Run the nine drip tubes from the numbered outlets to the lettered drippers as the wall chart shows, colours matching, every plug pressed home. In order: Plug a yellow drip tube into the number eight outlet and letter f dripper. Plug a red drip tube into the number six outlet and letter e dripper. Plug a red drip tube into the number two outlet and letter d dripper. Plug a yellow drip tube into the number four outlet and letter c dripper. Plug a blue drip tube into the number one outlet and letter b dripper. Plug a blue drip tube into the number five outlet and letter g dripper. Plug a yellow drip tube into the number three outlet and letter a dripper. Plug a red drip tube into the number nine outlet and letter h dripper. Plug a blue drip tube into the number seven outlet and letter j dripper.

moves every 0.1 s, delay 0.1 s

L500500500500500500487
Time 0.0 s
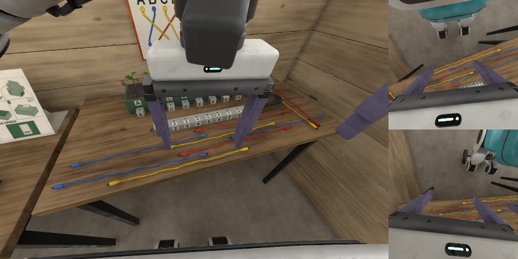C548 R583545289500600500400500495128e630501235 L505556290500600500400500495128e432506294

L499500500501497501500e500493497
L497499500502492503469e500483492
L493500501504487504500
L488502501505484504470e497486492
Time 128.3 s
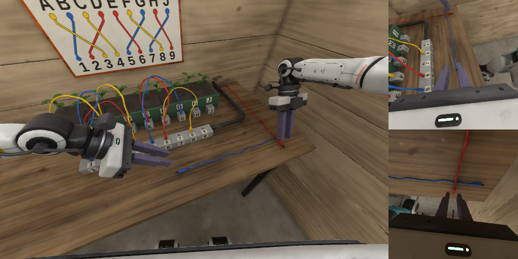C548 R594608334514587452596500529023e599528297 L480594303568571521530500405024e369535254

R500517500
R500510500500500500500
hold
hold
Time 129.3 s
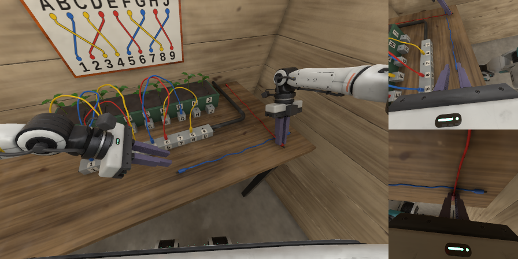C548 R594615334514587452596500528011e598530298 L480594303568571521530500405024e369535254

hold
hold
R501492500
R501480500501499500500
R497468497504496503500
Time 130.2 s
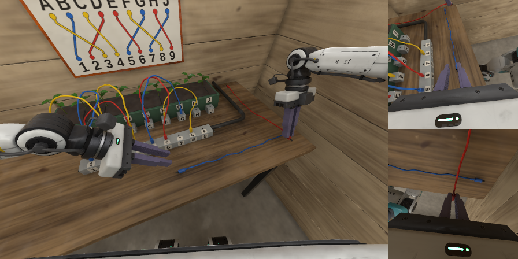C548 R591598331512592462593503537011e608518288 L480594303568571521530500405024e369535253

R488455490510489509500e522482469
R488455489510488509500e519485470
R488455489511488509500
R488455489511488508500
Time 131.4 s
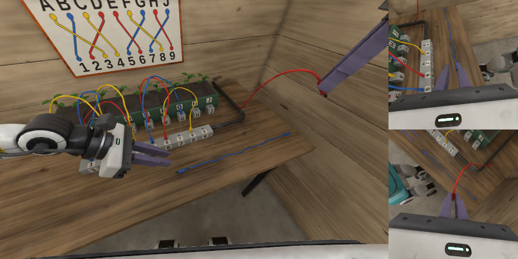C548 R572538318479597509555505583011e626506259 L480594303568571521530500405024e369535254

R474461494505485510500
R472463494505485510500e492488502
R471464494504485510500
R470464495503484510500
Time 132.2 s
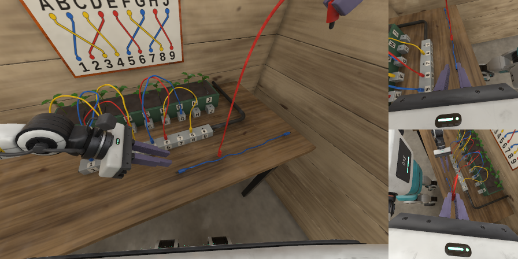C548 R547505313449586504510501599011e617496265 L480594303568571521530500405024e369535253

R486484498501493505500
R492492499501496503500
hold
R501500500
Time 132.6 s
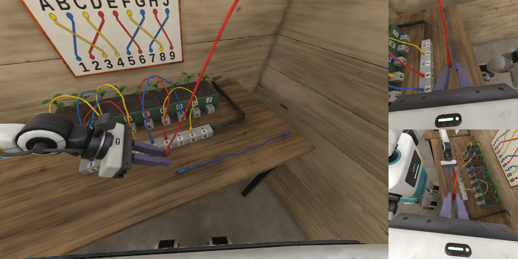C548 R541497311443582499498500600011e613493268 L480594303568571521530500405024e369535253

R501500500
hold
hold
hold
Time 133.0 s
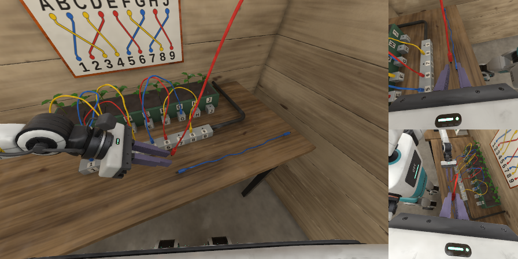C548 R541497311442582499498499600011e613494268 L480594303568571521530500405024e369535254

hold
hold
hold
hold
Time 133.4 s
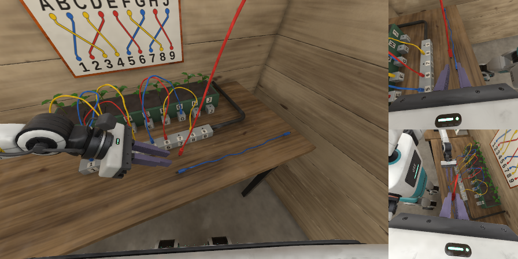C548 R541498311442582499498499600011e613494268 L480594303568571521530500405024e369535254

hold
hold
hold
hold
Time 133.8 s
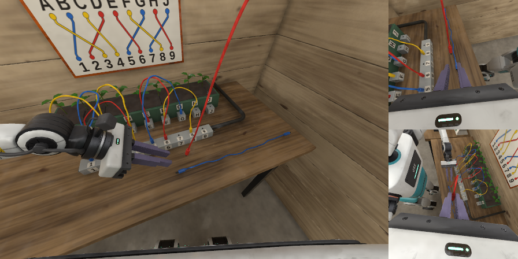C548 R541498311442582499498499600011e613494268 L480594303568571521530500405024e369535254

hold
hold
hold
hold
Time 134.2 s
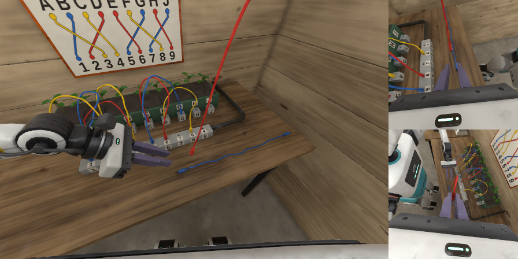C548 R541498311442582499498499600011e613494268 L480594303568571521530500405024e369535254

hold
hold
hold
hold
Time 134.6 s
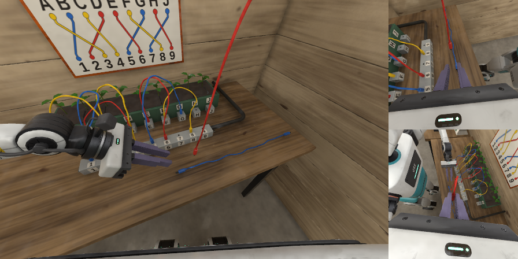C548 R541498311442582499498499600011e613494268 L480594303568571521530500405024e369535254

hold
hold
hold
hold
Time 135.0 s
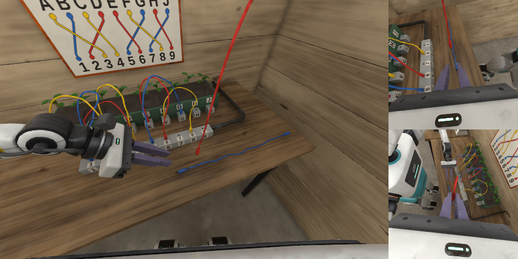C548 R541498311442582499498499600011e613494268 L480594303568571521530500405024e369535254

hold
hold
hold
hold
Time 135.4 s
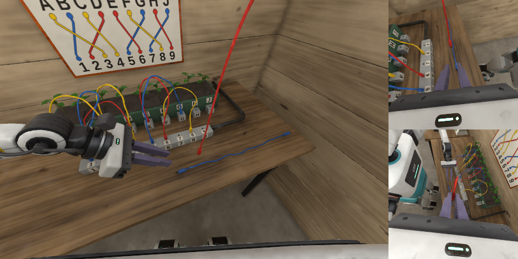C548 R541498311442582499498499600011e613494268 L480594303568571521530500405024e369535254

hold
hold
hold
hold
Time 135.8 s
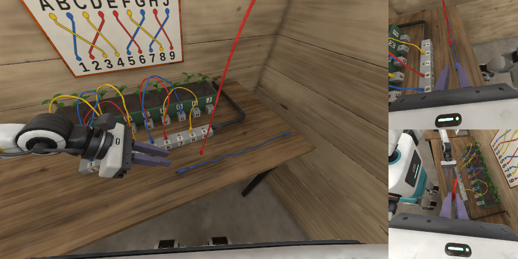C548 R541498311442582499498499600011e613494268 L480594303568571521530500405024e369535254

hold
hold
hold
hold
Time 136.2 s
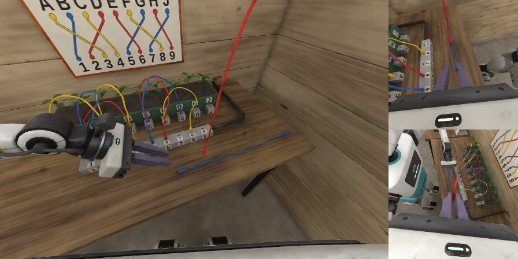C548 R541498311442582499498499600011e613494268 L480594303568571521530500405024e369535254

hold
hold
hold
hold
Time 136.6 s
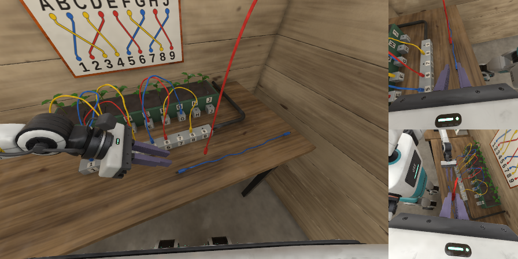C548 R541498311442582499498499600011e613494268 L480594303568571521530500405024e369535254

hold
hold
hold
hold
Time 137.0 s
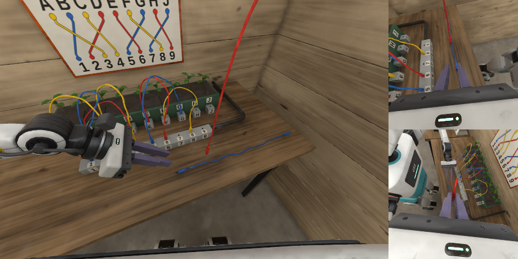C548 R541498311442582499498499600011e613494268 L480594303568571521530500405024e369535254

hold
hold
hold
hold
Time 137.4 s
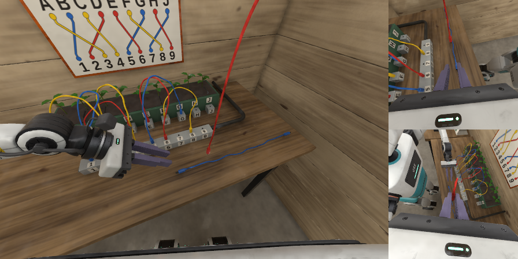C548 R541498311442582499498499600011e613494268 L480594303568571521530500405024e369535254

hold
hold
hold
hold
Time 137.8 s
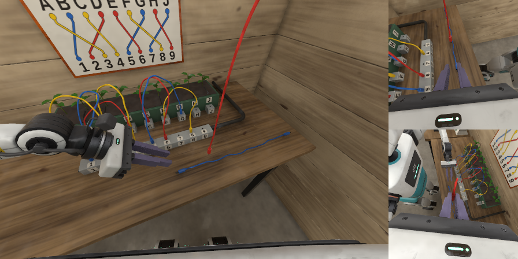C548 R541498311442582499498499600011e613494268 L480594303568571521530500405024e369535254

hold
hold
L510501503
L522501506
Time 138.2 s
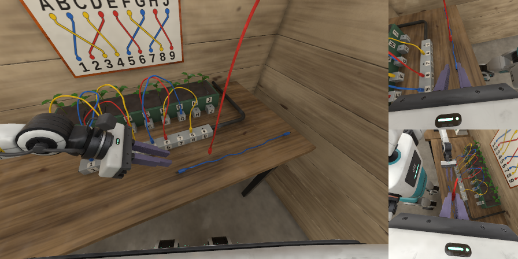C548 R541498311442582499498499600011e613494268 L481594303568571521530500405024e370535256

L529502508500501501500
L532502510
L534502510
L533502510500500501500e527496534
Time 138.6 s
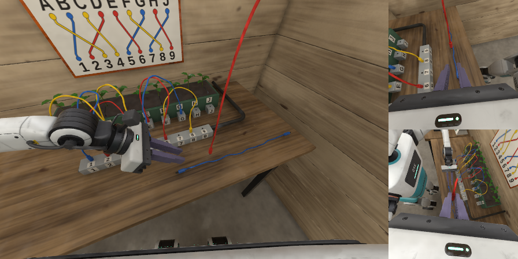C548 R541498311442582499498499600011e613494268 L492595306567571520529500404024e377534268

L528501509
L522500507
L512500503
L504500501
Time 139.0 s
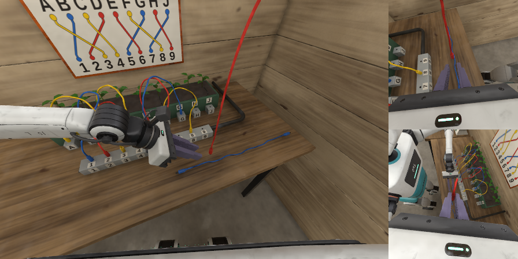C548 R541498311442582499498499600011e613494268 L505596310566572520529500404024e388534280

hold
hold
hold
hold
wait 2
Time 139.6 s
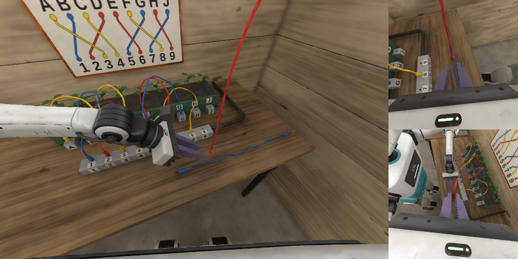C548 R541498311442582499498499600011e613494268 L506596311566572520529500404024e389534281

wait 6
L507502502500500499500
L514505505499499498500
L516505505
L514504504
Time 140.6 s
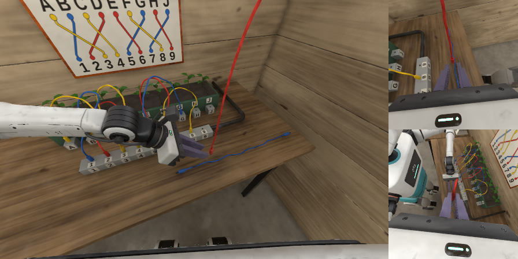C548 R541498311442582499498499600011e613494268 L510597312568571520529499404024e391535283

L513504503
L511503504
L506501502
hold
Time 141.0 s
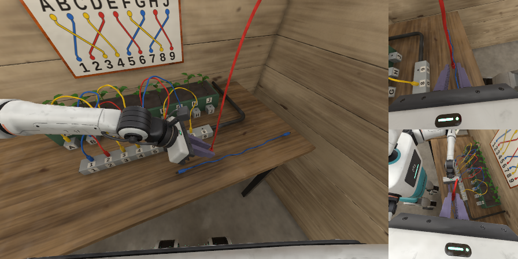C548 R541498311442582499498499600011e613494268 L515599313567571520529499404024e396537287

L500500500
L500500500500500499476
hold
hold
hold
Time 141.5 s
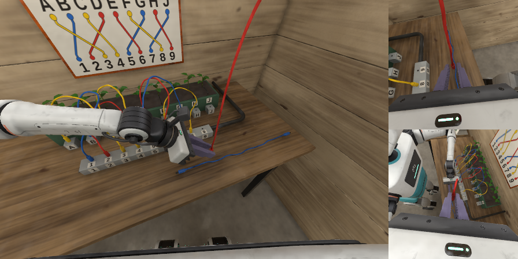C548 R541498311442582499498499600011e613494268 L515599313568570520530498404022e396538287

hold
hold
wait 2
R500507501500501502500 L500484501501496501500e502488501
R501517503501502504500e513512493 L501467502501491501500e504479502
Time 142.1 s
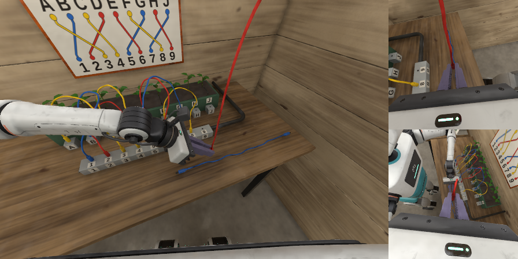C548 R541498311442582500498499600011e613494268 L515598313568571520530498405012e396538287

R503528507501502505500 L503456502500489501500e506474502
R503537511501502505500 L504451504500489501500e509470502
R502544517501503505500 L504451508501489501500
R501546523501503505500 L504454510501490501500
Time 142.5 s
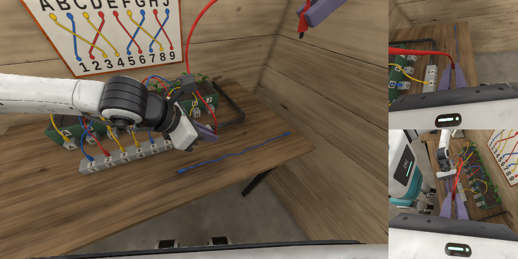C548 R542514317436577503503498600011e623505265 L516575316561571534548500412012e400523288

R500544528501503505500 L503459512500490501500
R498541532501503504500 L502464514500490500500
R496538535501503504500e500511509 L502469515501491500500e511477498
R494536538501503504500 L501473516501491500500e511480499
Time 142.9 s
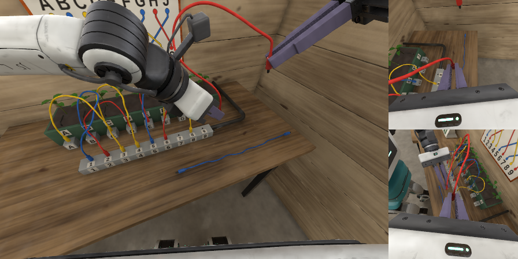C548 R541531328431572506506497600011e625512266 L517560321556572542559501419012e404515288

R493533539501503504500 L500478518501491500500e510486500
R490531541501504504500 L499484519501491500500
R486529543501504504500 L498490519501491500500
R484527543501504504500 L497495520501491500500
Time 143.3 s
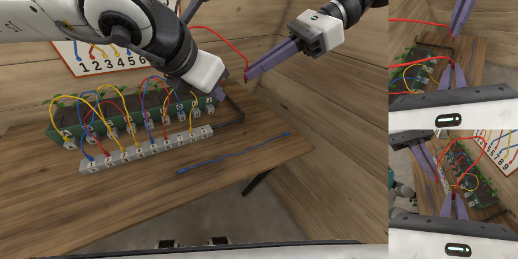C548 R537546346427568510511497599011e622517274 L517551329549571550570502428012e409508288

R480526542501504504500 L496503520500491500500
R477525541501505504500 L496509520500491499500
R474525539501505505500 L495516519501490499500
R470526536502505505500 L493523519501490500500
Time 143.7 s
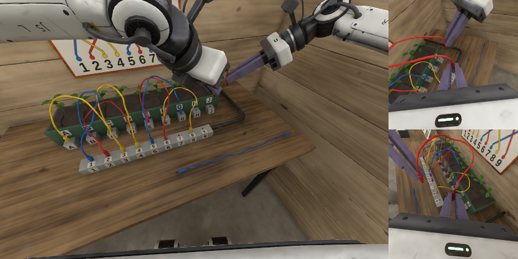C548 R528558364424563514517498599011e613522286 L515553338542571556579501439012e412508289

R468529531502505505500e477514520 L493531518500490500500e508509506
R466531526501506505500 L493538515500489499500
R467534520500506506500 L493544512500489499500
R469537514501506506500 L493549510500490500500
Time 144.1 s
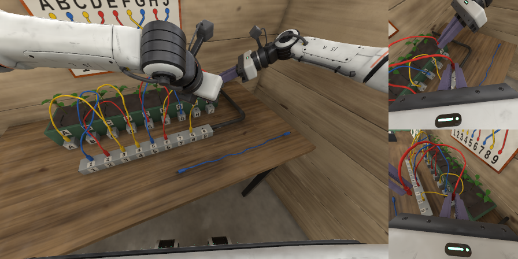C548 R514572377421557521524499597011e602529295 L512568345533571563588501453012e415512293

R474541508501506505500 L494551508500490500500
R480542504500505504500 L496551505500491499500e511525509
R487538501500503503500 L497544502500494499500
R493531500500502502500 L499533501500497500500
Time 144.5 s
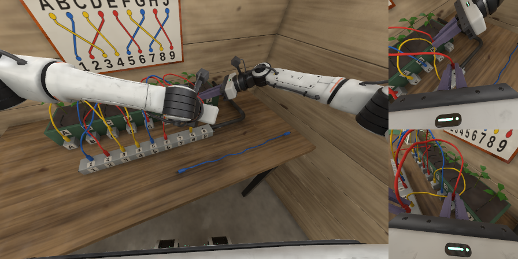C548 R503592380418551527532500595011e596543298 L510593348524571567594500466012e421526298

R497518500 L499518500500498500500
R499506500 L500506500
hold
R500500500 L500500500
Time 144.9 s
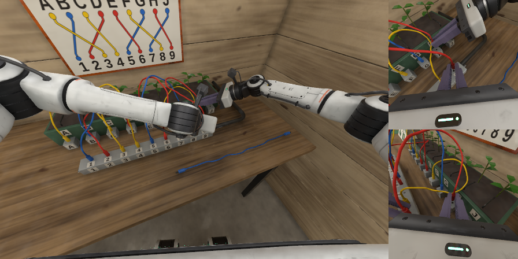C548 R503597380418551528533501595011e595547299 L510597348523571567595500468012e422529299

hold
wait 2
R499504502501500501500 L499505500
R498508503 L498509500
R498510502 L499511501
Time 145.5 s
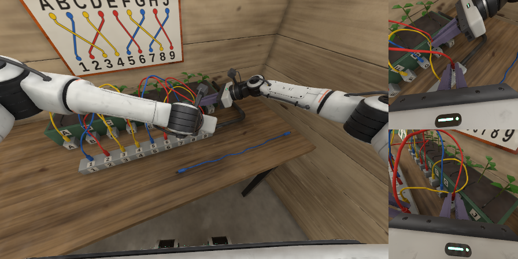C548 R503598381418550528532500595011e595547299 L510598348523571567595500468012e422530299

R500511501 L500512500
R502513500 L500513499
R502515499 L499515498
R503519499 L498518497e503507501
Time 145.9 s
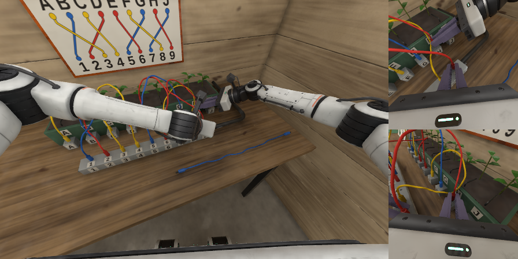C548 R502602381418549528532500595011e594551299 L509603349523570567595500468012e422533299

R504521499 L498519496
R503521500 L499519497
R501516500 L499515498
R500511500 L499510499
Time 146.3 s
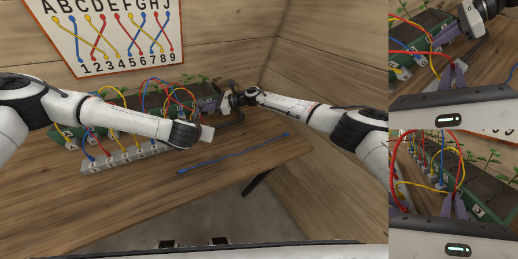C548 R503606382416546529532500595011e593555299 L509606349524568570595500468012e422537300

R500506501 L499505499
R500505500 L500504499
L500504499498500501500
hold
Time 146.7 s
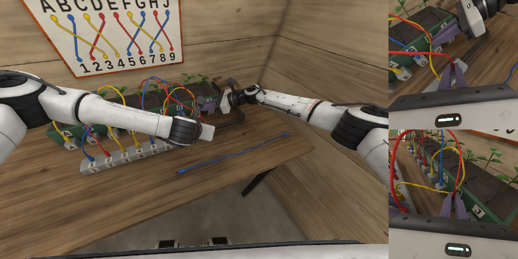C548 R502605381417549528532500595011e593553299 L509606349523570568595500468012e422535299

hold
R500505500499500498512 L499504499498500501512
hold
R500505500500500499500
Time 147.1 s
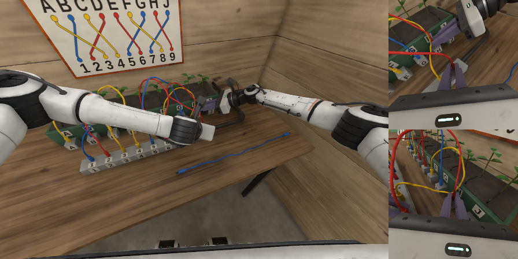C548 R502605381418549528533500595011e593553299 L509606349523570568595500468012e423535299

hold
R500502502
hold
R505498500 L499495496500500500500
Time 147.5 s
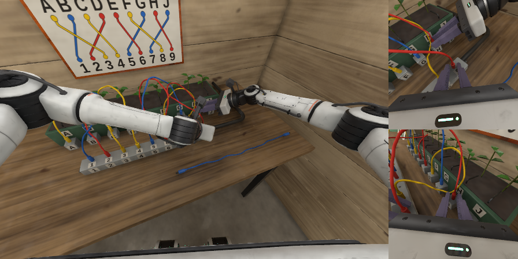C548 R502606381418549528532499595023e593553299 L509607348523571567595500468024e423535299

R515490497 L496485488
R519475494500500497500 L494478483499501501500
R515461494500498492500 L494478483496503504500
R511453496500496489500 L495481484493505507500
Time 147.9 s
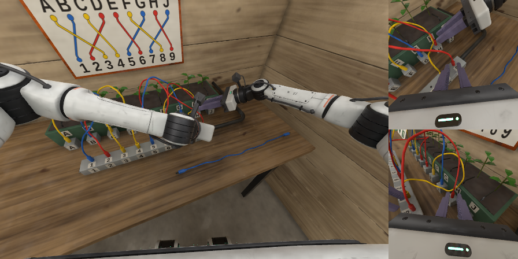C548 R508598379420552528532498595023e598549297 L507600342523572566594501466024e420532298

R511451497499495487500 L496483484492505508500
R514452497499495486500 L497483483492506508500e502475496
R517452495500495485500 L497484481491506508500
R523454494500494484500 L497485481491506509500
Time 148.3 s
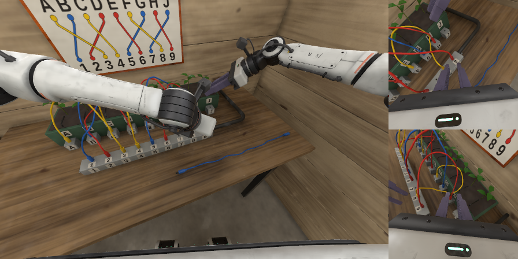C548 R514577378430567523525493597023e599529297 L506592335519581555590508458024e420522297

R529457492500494483500e490461496 L496486480490507510500
R535463490500494482500e492465493 L496487480490508510500
R542468487500494482500e496471491 L495488480490507510500
R548477486500494482500e501477489 L495489480489507510500
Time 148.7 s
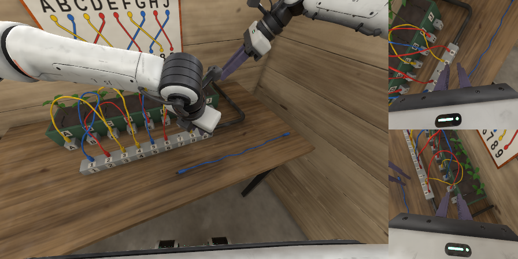C548 R528558374448583518514487598023e596513295 L504586326511591541584513447024e422514295

R552485484500494482500e506481488 L495491481489507510500
R554493483500494483500e511486486 L494493483490507509500
R555501482500494483500 L493495484490508509500
R554508482500494483500 L493497486490507509500
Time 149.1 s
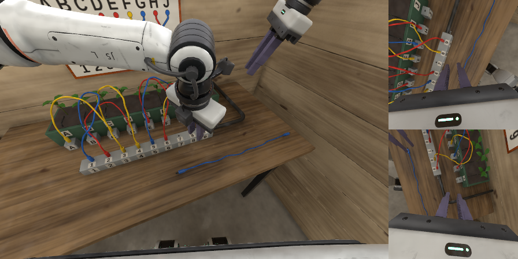C548 R552552366470594516501484599023e599504289 L501582318502597525575515435024e425510295

R553514482500494484500 L492499487491506509500
R552520482500495484500 L492502488491507509500
R550525483500495484500 L492504489491507509500
R546530484499495485500e518504485 L491507490491507508500
